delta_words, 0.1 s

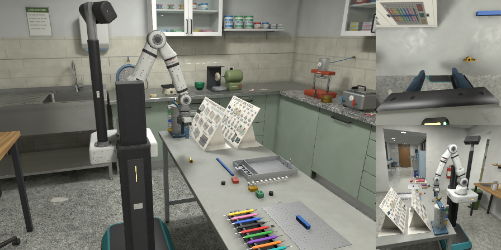R -20 584 1660, 0 100 1, 35 1 -94, 68. Base. Camera 713, 0 30 95, 100 0 0

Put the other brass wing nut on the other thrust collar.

R right 23 down 31 near 54 tipnear 1 tipright 1 B500500500
